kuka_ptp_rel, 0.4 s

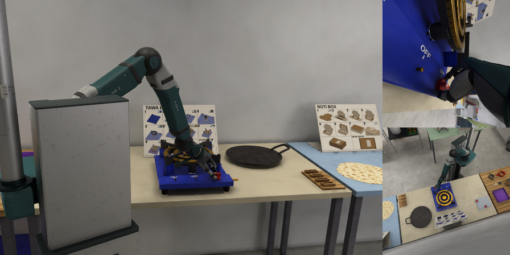R joints 87 50 109 -30 -53, 71 -608 893, -46 -42 -78, 67 -74 0, 18, tips 16 23 124, 16 68 126, 7 44 68. Torso joints 708. Base. Camera -970 248 1464, 79 -55 -26, -56 -83 3

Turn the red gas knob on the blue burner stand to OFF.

PTP_REL {A1 0.63, A2 -0.71, A3 -3.18, A4 8.99, A5 9.65}
GRIP(3.0)
SET_middle({middle_x 0.0, middle_y 0.1, middle_z -3.3})
